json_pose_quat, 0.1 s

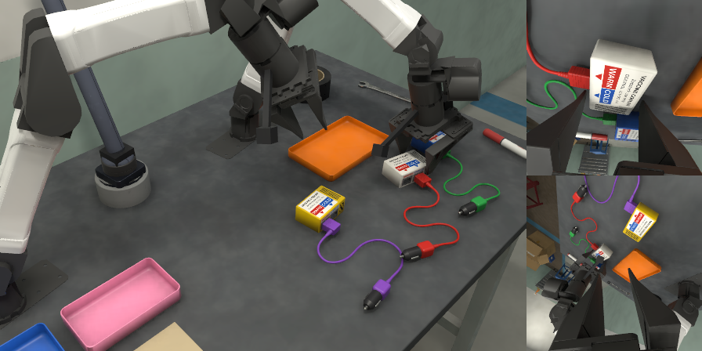R 331 129 214, 25 52 -82, -76 -43 -49, 39. L 419 402 30, 14 33 -93, -92 39 0, 75. Camera 687 -473 672, -47 63 -62, 80 60 1
{"right": {"position": [0.331, 0.129, 0.214], "rotation": [0.299, -0.844, 0.445, 0.011], "gripper": 0.039}, "left": {"position": [0.419, 0.402, 0.030], "rotation": [0.154, -0.542, 0.820, 0.100], "gripper": 0.075}}

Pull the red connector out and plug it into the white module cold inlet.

{"right": {"rotation": [0.300, -0.844, 0.444, 0.011]}, "left": {"position": [0.421, 0.403, 0.053], "rotation": [0.154, -0.546, 0.818, 0.101]}}
